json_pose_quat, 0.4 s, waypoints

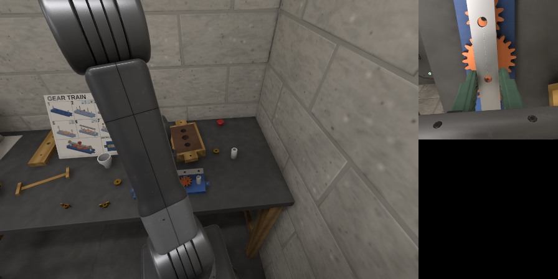R 387 8 101, 0 0 -100, 98 -17 0, 26. Base. Camera -89 -22 705, 70 -20 -69, -27 -96 0
{"arm": {"position": [0.387, 0.008, 0.101], "rotation": [0.001, -0.766, -0.642, 0.001], "gripper": 0.026}, "base": [0.000, 0.000, 0.000]}

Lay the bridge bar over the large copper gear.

{"arm": {"position": [0.388, 0.010, 0.101], "rotation": [0.001, -0.767, -0.642, 0.001], "gripper": 0.000}}
